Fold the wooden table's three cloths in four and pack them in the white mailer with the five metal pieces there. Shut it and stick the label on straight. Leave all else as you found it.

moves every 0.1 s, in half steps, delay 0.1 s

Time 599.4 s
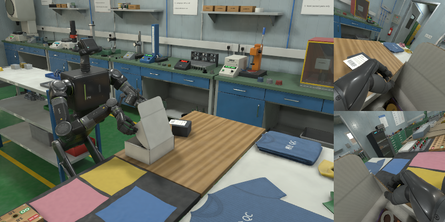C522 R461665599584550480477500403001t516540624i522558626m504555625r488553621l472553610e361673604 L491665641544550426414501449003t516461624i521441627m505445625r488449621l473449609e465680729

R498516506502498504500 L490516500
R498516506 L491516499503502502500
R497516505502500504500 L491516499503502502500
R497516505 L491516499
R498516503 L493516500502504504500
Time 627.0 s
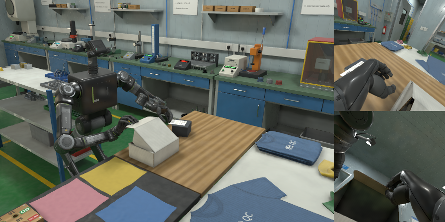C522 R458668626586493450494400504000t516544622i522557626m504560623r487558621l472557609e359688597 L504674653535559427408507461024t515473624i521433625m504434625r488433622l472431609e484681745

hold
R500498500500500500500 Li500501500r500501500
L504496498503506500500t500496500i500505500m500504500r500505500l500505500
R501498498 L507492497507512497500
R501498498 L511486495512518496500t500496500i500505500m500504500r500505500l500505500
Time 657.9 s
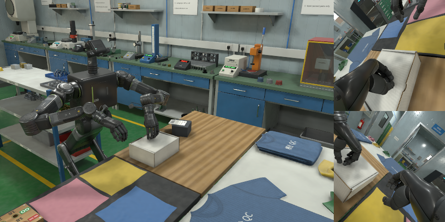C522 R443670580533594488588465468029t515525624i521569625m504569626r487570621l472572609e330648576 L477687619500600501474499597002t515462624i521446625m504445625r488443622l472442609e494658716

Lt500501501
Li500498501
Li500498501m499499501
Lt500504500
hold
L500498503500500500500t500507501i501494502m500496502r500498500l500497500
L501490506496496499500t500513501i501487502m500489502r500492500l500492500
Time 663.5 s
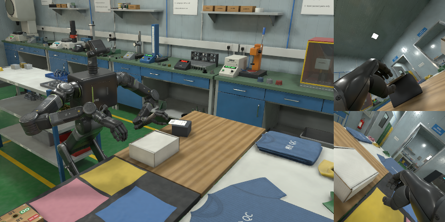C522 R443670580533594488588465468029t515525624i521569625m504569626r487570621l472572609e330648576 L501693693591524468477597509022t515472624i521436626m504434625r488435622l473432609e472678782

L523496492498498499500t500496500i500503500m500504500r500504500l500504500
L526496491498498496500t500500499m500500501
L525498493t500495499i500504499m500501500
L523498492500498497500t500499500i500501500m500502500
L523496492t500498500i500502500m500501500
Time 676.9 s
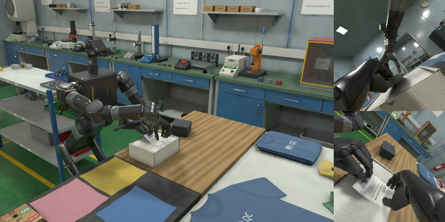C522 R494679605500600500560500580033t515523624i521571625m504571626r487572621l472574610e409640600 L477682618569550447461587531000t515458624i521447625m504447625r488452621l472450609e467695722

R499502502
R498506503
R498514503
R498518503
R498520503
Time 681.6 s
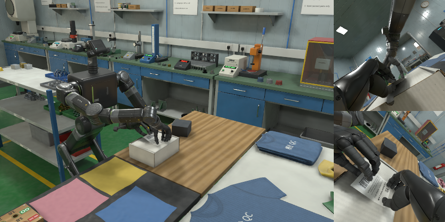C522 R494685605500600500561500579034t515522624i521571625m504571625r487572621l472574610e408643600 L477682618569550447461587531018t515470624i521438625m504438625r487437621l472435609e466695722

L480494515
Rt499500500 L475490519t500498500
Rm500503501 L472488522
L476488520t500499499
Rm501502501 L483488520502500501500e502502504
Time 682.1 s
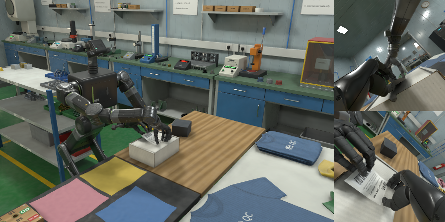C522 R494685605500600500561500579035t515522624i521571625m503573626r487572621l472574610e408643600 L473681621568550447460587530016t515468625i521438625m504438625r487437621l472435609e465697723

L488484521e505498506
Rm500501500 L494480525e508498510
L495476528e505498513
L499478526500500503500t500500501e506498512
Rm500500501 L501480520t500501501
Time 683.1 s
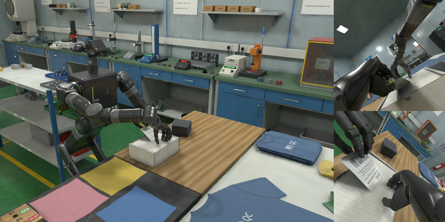C522 R495685605501600500561500579034t515522624i521571625m504572626r487572621l472574610e408643600 L471675629567552447459585531016t515469625i521438625m504438625r487437621l472435609e467697727

hold
R497500500m501499500 Lt500494500i500505500m500504500r500505500l500505500
R496492502500498500500
R494480501500498497500m500499501 Li500506500m500504501r500505500l500505500
R494468501 Lt500495500i500506500m500504501r500505500l501506500
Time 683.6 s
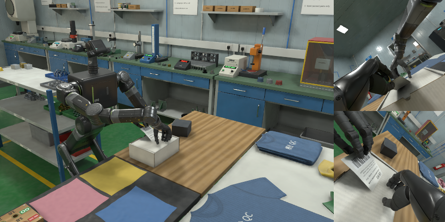C522 R494685605500600500560500580034t515522624i521571625m505572625r487572621l472574610e408643600 L471675629567552447459585531008t515464625i521442626m504441625r487441622l472439609e467697727

R496462502499500494500m499500500 Lt500495500i500506500m500505500r500505500l501505500
R496462502499500494500 Lt500495500i500506500m500506500r500505500l500506500
R496462502499500494500 Lt500498499i500502499m500501499r501506500l500505500
R496462502498500496500 Lt500495498i499503498m500501499r500505500l500505500
R496466502498500496500 Lt501490496i499505497m500501498
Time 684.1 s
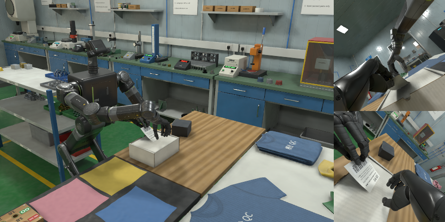C522 R494677605505600499560498580034t515522624i521571625m504571626r487572621l472574610e405641597 L471675629567552447459586531000t515461625i521448626m504446626r487449622l472447609e467697727

R497472500498500496500 Lt501488496i499506498m501503499r500502500
R497480500
hold
Lm500503498
hold
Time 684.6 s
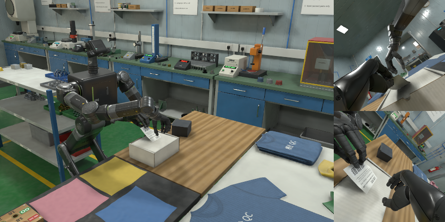C522 R494672605507600498560498580034t515522624i521571625m504571626r487572621l472574610e405639596 L471675629567552447459585531000t515458624i521447626m505445625r487451622l472450609e467697727

Li500507497
L499496502m500503499
L499494502498500496500
L499492502496500492500
L498492499492498490500
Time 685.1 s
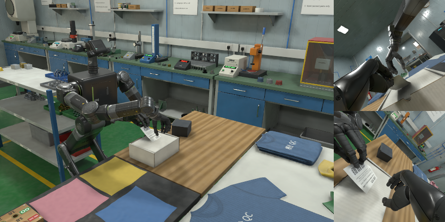C522 R494672605507600498560498580034t515522624i521571625m504571626r487572621l472574610e405639596 L471674629568551447460586531000t515458624i522448625m504445625r487451622l472450609e467697727

L500492497491498489500
L498492496492500487500
L501492496490500486500
L502494494490500486500
L503498492490500486500
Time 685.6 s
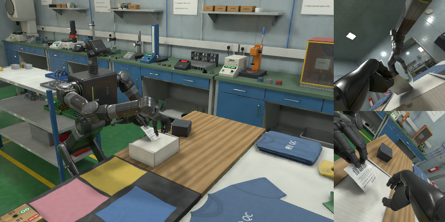C522 R494672605507600498560498580034t515522624i521571625m504571626r487572621l472574610e405639596 L471673628573540444469592524000t515458624i522448625m504445625r487451622l472450609e467696728

L504498488490500486500
L505500482490500486500
L508500479489500488500
L512500476491500489500e509490484
L517500473492500490500
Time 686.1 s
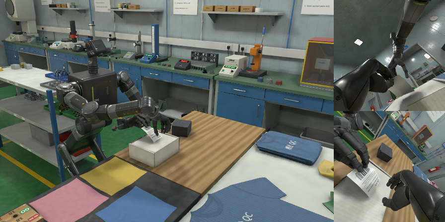C522 R494672605507600498560498580034t515522624i521571625m504571626r487572621l472574610e405639596 L473672624577527441479596516000t515458624i522448625m504445625r487451622l472450609e467696726

L521502470496500492500
L520506475498500496500
L517502480497500498500
L510500490
L503498495t502491497
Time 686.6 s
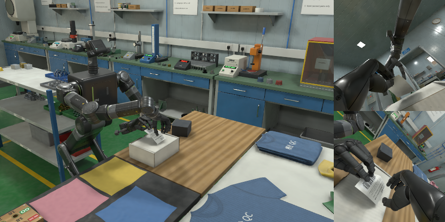C522 R494672605507600498560498580034t515522624i521571625m504571626r487572621l472574610e405639596 L478673618578521441484598513000t515458624i522448625m504445625r487451622l472450609e469694722

hold
hold
hold
R496500502 L497506500
L497514500502500501500
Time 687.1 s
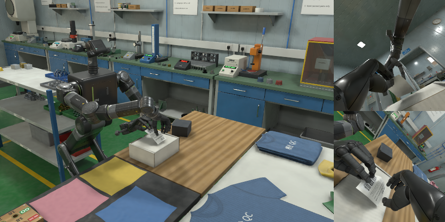C522 R494672605507600498560498580034t515522624i521571625m504571626r487572621l472574610e404639596 L478673617578521441484598512000t515458624i522448625m504445625r487451622l472450609e469694722

R496504502 L497518500505502503500
R498504503501500498500 L498516499504502505500
R498506503 L499512502505500506500
R498506503 L497510500506500509500
R496506502 L496506502508500510500
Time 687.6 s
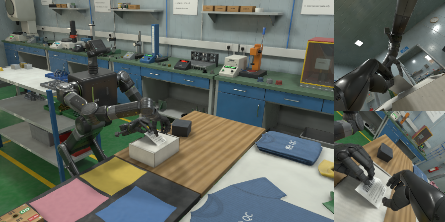C522 R494674606507600498560497580034t515522624i521571625m504571626r487572621l472574610e404641595 L478678617577525441480597516000t515458624i522448625m504445625r487451622l472450609e468695722

R495506504 L496504502506500509500
R496506502 L497504505507500507500
R498506503 L498502503507500507500
R498506503 L498502503506500509500e504498498
R498506503 L496502502506500509500
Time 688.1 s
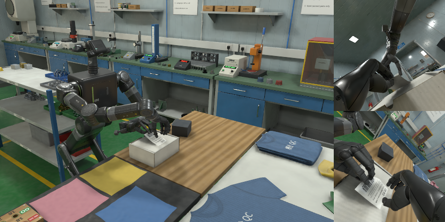C522 R493676606507600498560497580034t515522624i521571625m504571626r487572621l472574610e403642595 L477679617574534442473594522000t515458624i522448625m504445625r487451622l472450609e467696723

R496506502 L496504502508500510500
R496506502 L499504502509500509500
R496506502 L499502502506500509500
R496508502 L499502502506500509500
R497508500 L496502502506500509500
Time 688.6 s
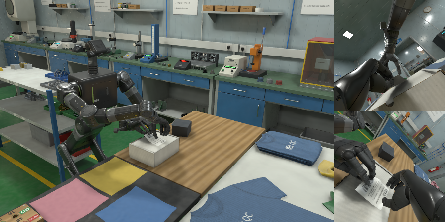C522 R493678606507600498560497580034t515522624i521571625m504571626r487572621l472574610e403644595 L477681618571543445466590527000t515458624i522448625m504446625r487451622l472450609e467695722

R499506502 L497502500507500507500
R499504502 L499502502505500506500
L499500502504500505500
L499498502502500504500
hold
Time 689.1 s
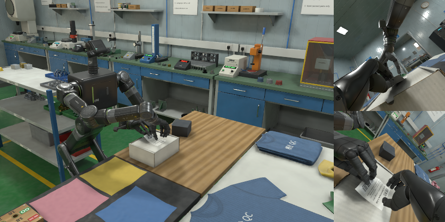C522 R493679606507600498560497580034t515522624i521571625m504571626r487572621l472574610e402645595 L477682618569550447461587531000t515458624i522448625m504446625r487451622l472450609e467696722

hold
L499498502
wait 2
L497498500500496500500
L497498500498494499500
L496496499498494499500
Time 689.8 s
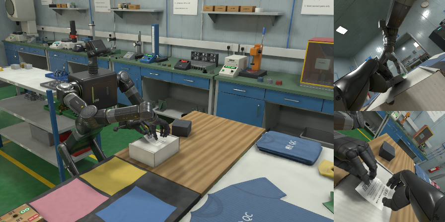C522 R493679606507600498560497580034t515522624i521571625m504571626r487572621l472574610e402645595 L477682618569550447460587531000t515458624i522448625m504446625r487451622l472450609e466696722

L497496500498494499500
L497496500500494497500
L497496500500494497500
L497496500498496499500
hold
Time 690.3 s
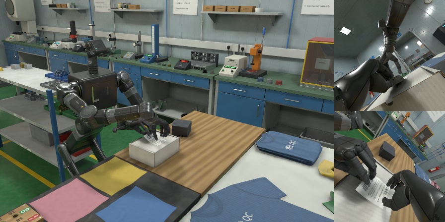C522 R493679606507600498560497580034t515522624i521571625m504571626r487572621l472574610e402645595 L476682618572548451460587528000t515458624i522448625m504446625r487451622l472450609e464697719

hold
R498504503
R498508503
R498514503
R499516502
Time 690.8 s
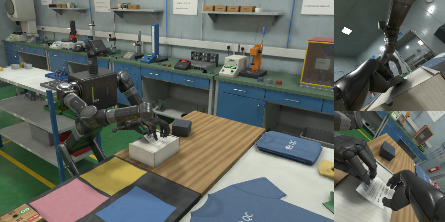C522 R493680607507600498560497580034t515522624i521571625m504571626r487572621l472574610e402645595 L476682618572548451460588527000t515458624i522448625m504446625r487451622l472450609e464697719

R498520503
R498518503497502500500
R498514503e497502498
R499510502
hold
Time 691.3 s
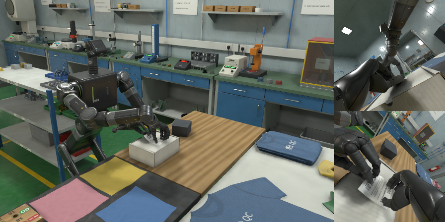C522 R493685607507600497561498579034t515522624i521571625m504571626r487572621l472574610e402647595 L476682618572548451460587527000t515458624i522448625m504446625r487451622l472450609e464697719

hold
hold
R499502502
R499504502
hold
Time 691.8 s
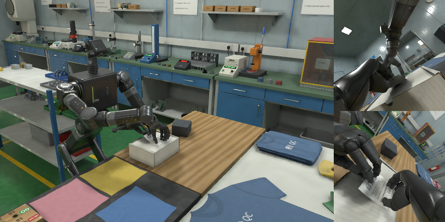C522 R493685607507600497561498579034t515522624i521571625m504571626r487572621l472574610e402647595 L476682618572548451460588527000t515458624i522448625m504446625r487451622l472450609e464697719

R499506502
hold
hold
R499508502t500501500
hold
hold
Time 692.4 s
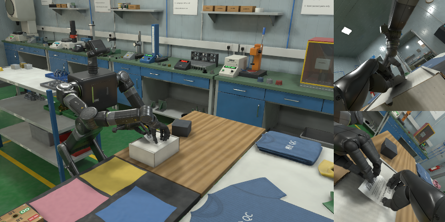C522 R493685607507600497561498579034t515522624i521571625m504571626r487572621l472574610e402647595 L476682618572548451460588527000t515458624i522448625m504446625r487451622l472450609e464697719

R497506500
hold
hold
hold
R499508502i499501501
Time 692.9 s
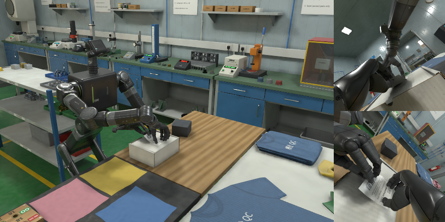C522 R493685607507600497561498579034t515522624i521571625m504571626r487572621l472574610e402647595 L476682618572548451460588527000t515458624i522448625m504446625r487451622l472450609e464697719

hold
hold
R499506502
hold
Rt501502500i500502500
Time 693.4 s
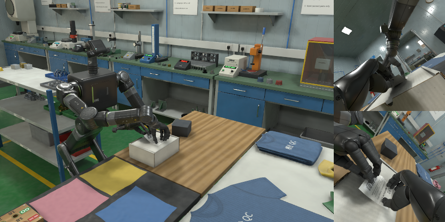C522 R493685607507600497561498579034t515522624i520570626m504571626r487572621l472574610e402647595 L476681618572548451460588527000t515458624i522448625m504446625r487451622l472450609e464697719

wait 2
Lt502495499i499503499m500502499
Ri501502500 Lt499500500i500501500m500501500
Lt500501500i500499500m500499500r500499500l500499500
Ri501501500 Lt500502500i500498500m500498500r500498500l500498500
Lt500502500i500497500m500497500r500497500l500497500
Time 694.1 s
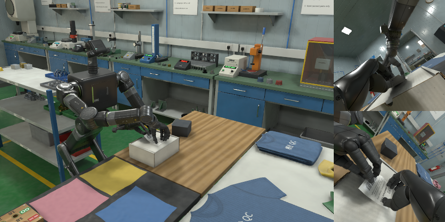C522 R493685607507600497561498579034t515522624i521572625m504571626r487572621l472574610e402647595 L476681618572548451460588527000t515459624i522447626m504446625r487451622l472450609e464697719

Lt500503500i500497500m500496500r500496500l500496500
Lt500509500i500492500m500493500r500489500l500490500
Lt501510500m500495500r500489500
Lt501509499r500491500
Ri499499500 Lt501506499l500495500
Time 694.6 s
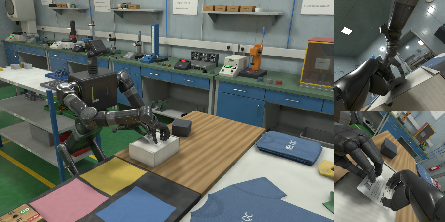C522 R493685607507600497561498579034t515522624i522572625m504571626r487572621l472574610e402647595 L476682618572548451460588527013t514467624i522440625m504438625r487441622l472441609e464697719

hold
Lt501501500l500497500
Rt500502500 Lt501499500
Lt501498501i499500500
L497498500t501497501
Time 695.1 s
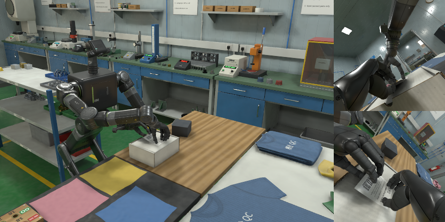C522 R493685607507600497561498579034t515522624i521572625m504571626r487572621l472574610e402647595 L476682618572548451460588527020t515473624i522438626m504438625r487437622l472435609e464697719

R497508500
Rt501503500 L497498500t501497500
Ri501499500 L496498502
L494498505
R499508502 L491498506
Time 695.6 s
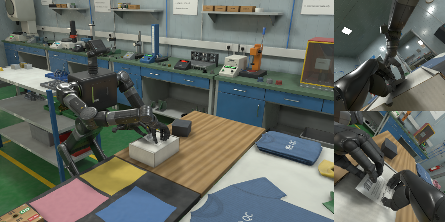C522 R493685607507600497561498579034t515522625i521572625m504571626r487572621l472574610e402647595 L476681618572548451460588527017t515469625i521438626m504438625r487437622l472435609e464697719

L490496508t501499500
Rt500501500 L490496508t500498500
R498506503 L500498500
hold
Ri499500500 Lt500499499
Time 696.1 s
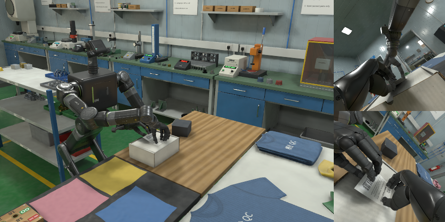C522 R493685607507600497561499579033t516523624i521571625m504571626r487572621l472574610e402647595 L475682618572548451460588527015t516468625i521438626m504438625r487437622l472435609e463697719

Rt500501500
hold
Lt500501500
Rt500501500
R499508502t501500500 Lt499501500
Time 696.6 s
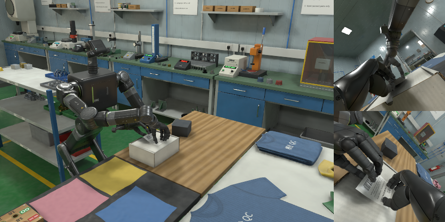C522 R492685607507600497561498579033t515523624i521571625m504571626r487572621l472574610e402647595 L475682618572548451460588527015t515468624i521438626m504438625r487437622l472435609e463697719

R499510502t500499500
R499510502500500500500
R499512502499500502500i501501500
hold
R499510502 Lt500501501
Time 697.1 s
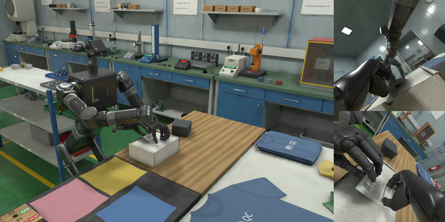C522 R493685607507600496561499579033t515523624i521571625m504571626r487572621l472574610e402647595 L475681618572548451460588527016t515468624i521438626m504438625r487437622l472435609e463697719

Ri500501500
hold
hold
hold
Lt501499500
